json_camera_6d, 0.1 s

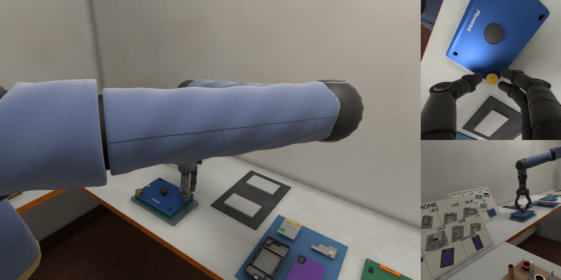R -82 183 998, -4 88 47, 9 -46 88, 34, tips 0 -29 176, 15 28 177, -15 27 178. Base. Camera 695, 4 -88 -47
{"arm": {"position": [-0.082, 0.183, 0.998], "rotation": [-0.996, -0.073, 0.060, 0.087, -0.465, 0.881], "gripper": 0.034, "thumb": [0.000, -0.029, 0.176], "index": [0.015, 0.028, 0.177], "middle": [-0.015, 0.027, 0.178]}, "base": [0.000, 0.000, 0.000]}

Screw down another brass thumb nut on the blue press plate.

{"arm": {"position": [-0.081, 0.180, 0.996], "rotation": [-0.942, 0.127, -0.311, -0.334, -0.448, 0.830], "gripper": 0.018, "thumb": [0.000, -0.024, 0.175], "index": [0.015, 0.023, 0.177], "middle": [-0.015, 0.022, 0.177]}, "base": [0.000, 0.000, 0.000]}
